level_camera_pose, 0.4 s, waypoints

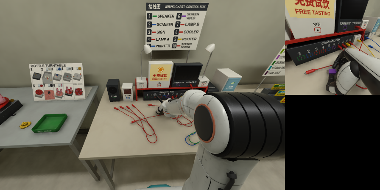R 144 622 637, -36 86 37, 72 0 70, 13, tips 24 42 154, 25 92 157, 8 61 105, -14 57 95, -30 56 83. Base. Head -3 37. Camera 622, 0 60 80, 100 0 0
R536656409464586537572500570013t500500500i500500500m500500500r500500500l500500500 B500500500 E500500

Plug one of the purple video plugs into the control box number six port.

R536652409462586534566500575013i500500499l500499502
